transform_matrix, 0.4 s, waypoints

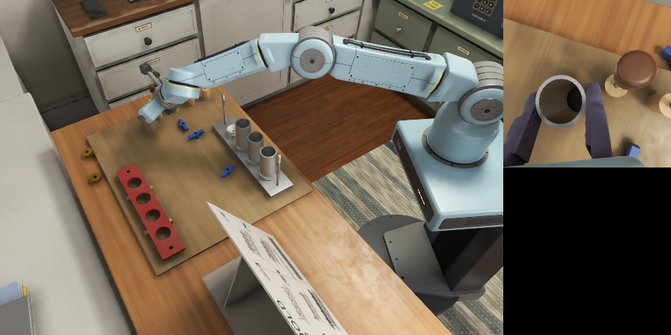R 876 -206 936, 60 -38 -70, -53 -85 1, 41. Camera 640 693 1703, -4 -64 -76, -100 8 -2
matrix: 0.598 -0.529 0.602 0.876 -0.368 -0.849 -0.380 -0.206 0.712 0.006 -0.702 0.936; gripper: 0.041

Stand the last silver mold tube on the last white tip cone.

matrix: 0.579 -0.584 0.570 0.861 -0.416 -0.812 -0.410 -0.201 0.702 0.000 -0.713 0.958; gripper: 0.033
